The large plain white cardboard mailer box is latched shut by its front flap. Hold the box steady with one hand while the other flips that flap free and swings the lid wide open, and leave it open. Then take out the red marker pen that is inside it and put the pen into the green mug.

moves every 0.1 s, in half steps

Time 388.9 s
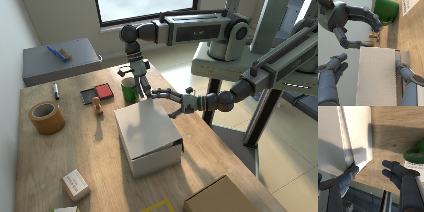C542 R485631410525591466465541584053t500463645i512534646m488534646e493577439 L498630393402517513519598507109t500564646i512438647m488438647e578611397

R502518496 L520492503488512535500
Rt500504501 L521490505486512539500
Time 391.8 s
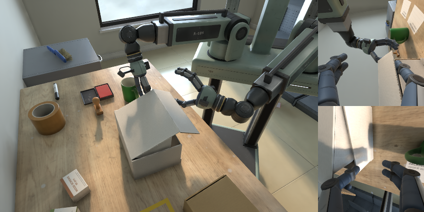C542 R485631409526590464466543583051t500465646i512534646m488534646e492577439 L514612399412488545484598494109t500564646i512438647m488438647e586611386

hold
L491492491502496496500
Rt500514498 L481480484505494489500
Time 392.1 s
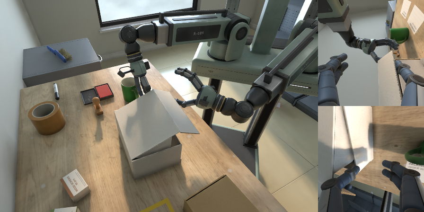C542 R485631409526590464466543583051t500465646i512534646m488534646e492577439 L513612399411489545484599494109t500564646i512438647m488438647e586611386

L464460474507488483500
L447444464509482479500
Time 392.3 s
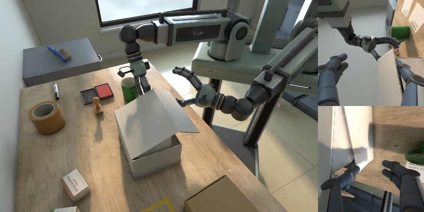C542 R485631409526590464466543583051t500465645i512534646m488534646e492577439 L512610398410491543487599495109t500564646i512438647m488438647e585607386

L433432457509478479500
Rt500514498 L423426454511476480500
